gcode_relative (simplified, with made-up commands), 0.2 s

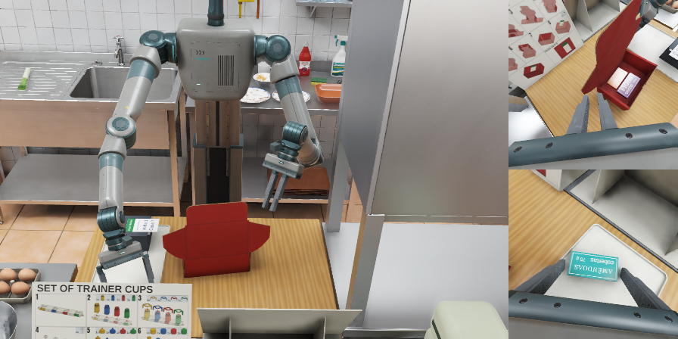R 872 -233 25, 41 26 -87, 52 -85 0, 128. L 664 203 240, 43 -31 -85, -58 -81 0, 19. Base. Camera 2089 94 1264, -85 3 -53, 2 100 3

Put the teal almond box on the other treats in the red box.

T1 G91 G1 X0.2 Y0.0 Z-0.5 A0.0 B0.0 C0.0 S102.0
